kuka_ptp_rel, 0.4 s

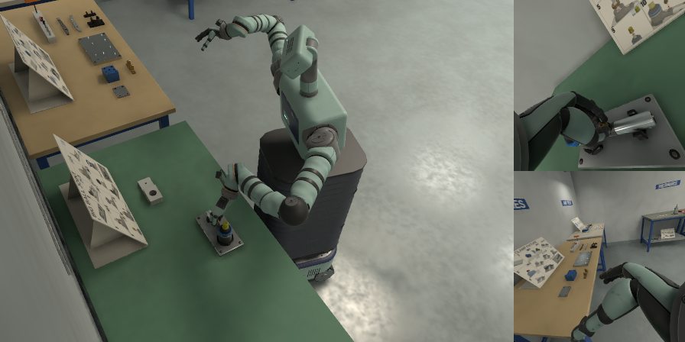R joints -38 84 80 141 -156 117 -79, 358 -460 1148, 78 9 -62, 1 -99 -13, 81, tips 13 -10 103, 18 89 104, 3 90 105. L joints 79 72 -81 128 85 -113 157, 462 264 878, 0 0 -100, -74 -67 0, 5, tips 13 -31 103, 19 -50 104, 5 -48 103. Torso joints 210. Base. Camera 717 1206 2235, -25 -62 -74, -95 30 8

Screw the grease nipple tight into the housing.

R: PTP_REL {A1 -0.03, A2 -0.03, A3 -1.06, A4 0.00, A5 -0.25, A6 -0.75, A7 0.61}
L: PTP_REL {A1 -8.04, A2 13.16, A3 3.72, A4 1.83, A5 -22.77, A6 45.84, A7 -60.40}
L: GRIP(0.3)
SET_torso({t1 2.5})
